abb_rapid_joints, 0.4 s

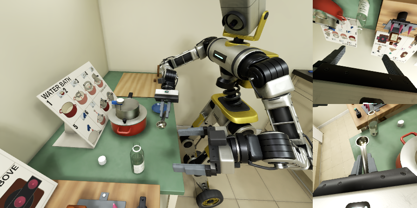R joints 58 19 -78 111 -130 49 22, 384 140 132, 22 77 -60, 93 -35 -10, 16. L joints -22 33 50 126 86 -62 149, 389 399 220, 89 -33 -31, 35 94 0, 110. Torso joints 407. Base. Camera 496 646 530, -12 -83 -55, -99 12 3
T_ROB_R: MoveAbsJ [58.2,19.2,-77.5,110.6,-130.3,49.1,22.5], vmax, fine, tool0;
T_ROB_R: g_MoveTo 16.2;
T_ROB_L: MoveAbsJ [-22.4,32.9,49.5,126.3,85.8,-61.7,148.6], vmax, fine, tool0;
T_ROB_L: g_MoveTo 110.0;
Set_torso [406.8];
Set_base [0.0,0.0,0.0];

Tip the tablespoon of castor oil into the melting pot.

T_ROB_R: MoveAbsJ [50.6,15.3,-85.5,101.5,-139.5,36.9,14.9], vmax, fine, tool0;
T_ROB_R: g_MoveTo 8.8;
T_ROB_L: MoveAbsJ [-22.5,32.9,49.7,126.3,85.9,-61.8,148.5], vmax, fine, tool0;
